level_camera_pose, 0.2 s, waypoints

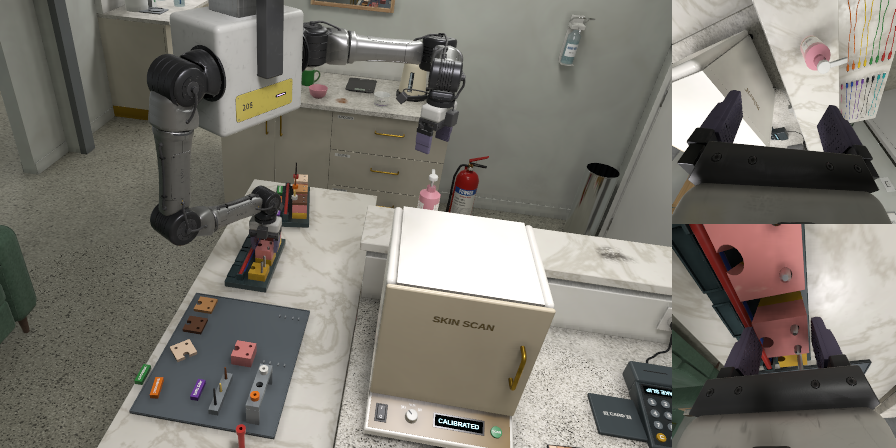R -160 1047 1408, 0 100 0, 99 0 -16, 62. L 291 575 1260, 0 100 0, 62 0 79, 94. Base. Camera 1134, 4 56 83, 100 -7 0
R460762602500600500599500484062 L573644565500600500562500579094 B500500500

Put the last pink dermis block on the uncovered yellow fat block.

R459753578500600500599500485068
